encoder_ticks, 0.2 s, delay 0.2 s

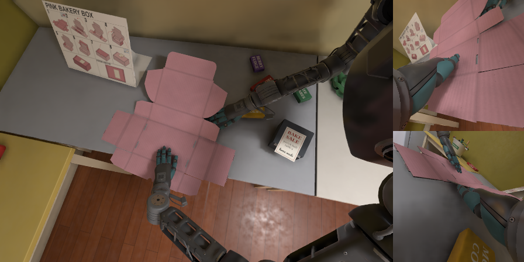R joints -17 13 -38 116 -12 -47 16, 361 3 756, 18 10 -98, 86 46 21, 30, tips 56 104 74, 27 143 97, 4 153 102, -18 145 98. L joints 35 51 -55 73 108 -47 -75, 546 295 755, 7 -12 -99, -42 90 -14, 29, tips 55 -104 74, 27 -142 99, 5 -154 101, -18 -144 98. Torso joints 608. Base. Camera 349 318 1545, 17 -28 -95, -95 -29 -9
1859,2199,1615,3364,1911,1515,2229,30,56,104,74,27,143,97,4,153,102,-18,145,98,2443,2627,1421,2876,3281,1517,1199,29,55,-104,74,27,-142,99,5,-154,101,-18,-144,98,608,0,0,2048

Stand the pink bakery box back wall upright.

1977,2202,1591,3277,1962,1537,2251,29,55,104,74,27,144,96,4,154,103,-17,145,98,2455,2626,1401,2876,3251,1517,1233,15,55,-104,74,27,-142,99,3,-143,112,-18,-144,100,608,0,0,2048
